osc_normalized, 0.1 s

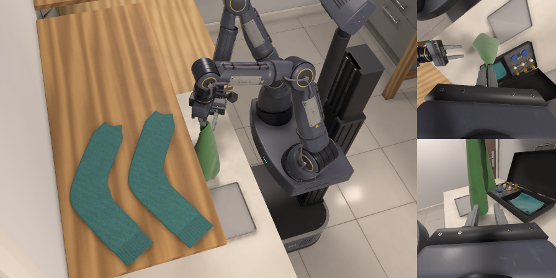R 395 -53 150, 45 88 -16, 89 -46 0, 33. L 450 61 350, 0 0 -100, 57 82 0, 2. Base. Camera 724 866 1466, -20 -54 -82, -95 30 3

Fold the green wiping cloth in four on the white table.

[0.015, 0.004, 0.004, 0.000, 0.000, 0.000, 0.35, 0.000, 0.000, 0.000, 0.000, 0.000, 0.000, 1.00, 0.000, 0.000, 0.000]
